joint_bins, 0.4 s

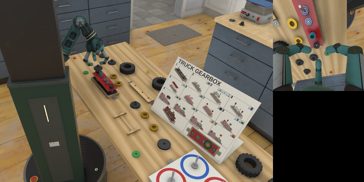R joints 60 -4 144 -34 -110 -146, 154 -247 116, 0 0 -100, 42 91 0, 43, tips 0 -30 136, 26 15 136, -25 15 137. Torso joints 677. Base. Camera -987 -190 836, 75 -20 -63, -21 -98 5

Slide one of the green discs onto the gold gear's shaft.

67 107 111 123 151 166 74 128 128 128 128 128 128 128 128 128 128 128 128 128
